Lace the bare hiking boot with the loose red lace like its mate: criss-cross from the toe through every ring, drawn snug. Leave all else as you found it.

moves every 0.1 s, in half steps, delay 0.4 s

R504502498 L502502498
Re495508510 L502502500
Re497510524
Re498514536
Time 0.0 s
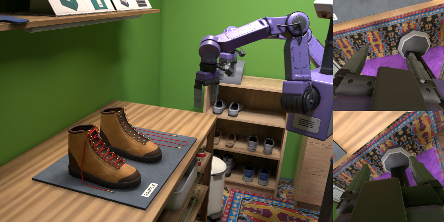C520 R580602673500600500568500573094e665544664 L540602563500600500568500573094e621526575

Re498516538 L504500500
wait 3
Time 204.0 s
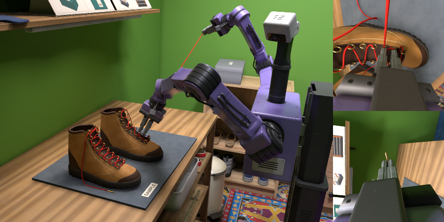C520 R548544680435541564560580509003e630585675 L478639573460591513586542472012e527563491

hold
hold
hold
hold
hold
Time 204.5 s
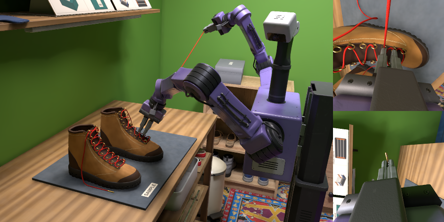C520 R548543681435540565559580510003e630586676 L477639573460591513586542472012e527563491

R500500502
R502498504
R506496506
R508494508
R508494508
R508494508
R508494508
R508492508
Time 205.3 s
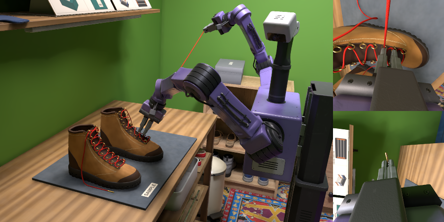C520 R549542682435540565559580510003e630586675 L477639573460591513586542472012e527563491

R507492510
R502502500
hold
R498508496
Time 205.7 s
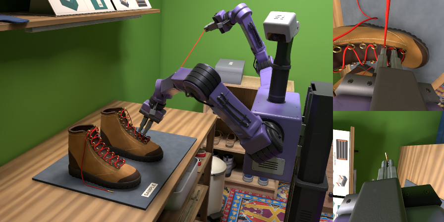C520 R550541683435540565559580510003e630586675 L477639573460591513586542472012e527563491

hold
hold
hold
hold
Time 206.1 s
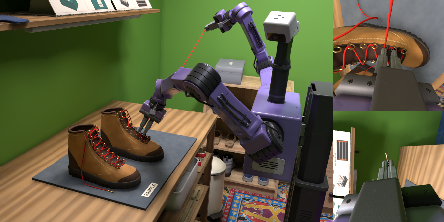C520 R550541684435540565559580510003e630586675 L478639573460591513586542472012e527563491

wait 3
R483520487500492492500 L511478491502496498500
R465540472503484482500 L519458481504490494500
R441570453504472470500 L518450467517464483500
R425588436504464462500 L508462456532436470500
R412606427503456454500 L495476450542412460500e515494447
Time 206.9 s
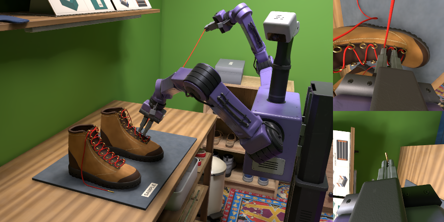C520 R550541684435540565559580510003e630586675 L477639573460591513586542472012e527563491

R404614421503454452500 L489482449546402457500e511500445
R402618418505452450500 L487486449547400455500
R404618419505452450500e434482492 L487484451547400453500
R406616419505450450500e424482490 L487484451549400453500
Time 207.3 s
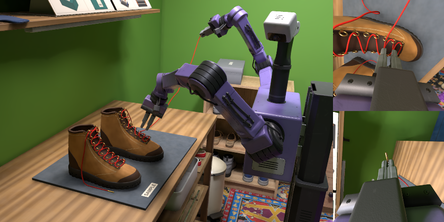C520 R542550677433547558567571519003e628585676 L480632569465592514592537489012e530560486

R406616419503450450500e413482485 L485482453549400453500
R406616419503450450500e405482479 L482486455547402453500
R408616419505450450500e397486472 L480490463545404446500
R413612415511446453500e396492466 L475504481546414436500
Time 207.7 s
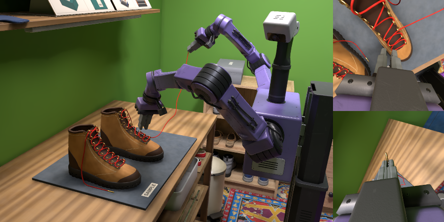C520 R526568664436565542577549540003e620583675 L478628560478595524587508549012e532560477

R419604413516438457500e396502464 L470516498546422424500
R431588406528424467500 L465528512549430419500
R444570399535410478500 L463528518551432417500
R454558393541402488500e435522476 L463526518551434419500
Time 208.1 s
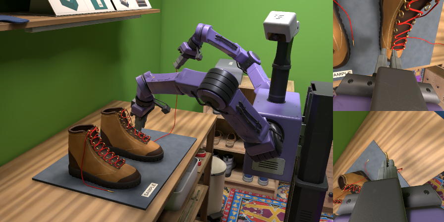C520 R511587651448581527573526563003e605581672 L476625553486590540543469585012e535561467

R460552392543398490500e435528474 L463522516548438423500
R460552392543398490500e435532472 L467520512540448434500
R458554392543396490500e434532466 L471516510531460450500
R458554392543396490500e432534460 L484510507520476469500
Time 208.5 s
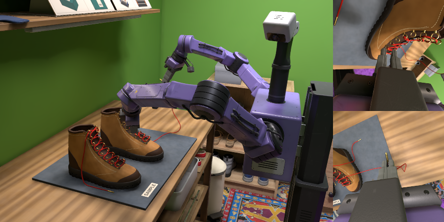C520 R498603635458589520545501589003e589582667 L470629554502579561485440578012e529569463

R460552392543398490500e432534454
R462554388545406488500e427526438
R460556384549420489500e422520420
R459560378553450487500e416498383 L500502500
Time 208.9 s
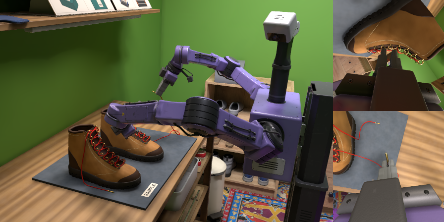C520 R491612617453587515487477596003e578587662 L464632556508559580438440550012e524579461

R457562377555480491500e416484349
R456560387552502495500e427482332
R457556405544510498500e445494339
R461548440530508500500e464510382
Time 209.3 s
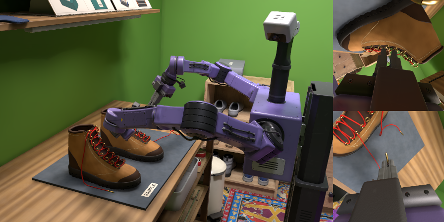C520 R485620598452587511438458566003e566592653 L464632557507555583432442544012e523581460

R466542470
R476528493
hold
hold
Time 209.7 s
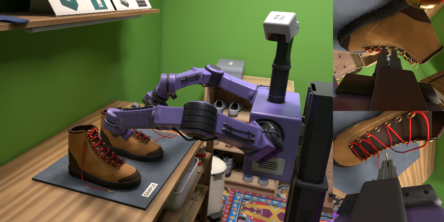C520 R477630579456583533431445547003e554591627 L463632556507555583432441544012e523581460

hold
hold
hold
hold
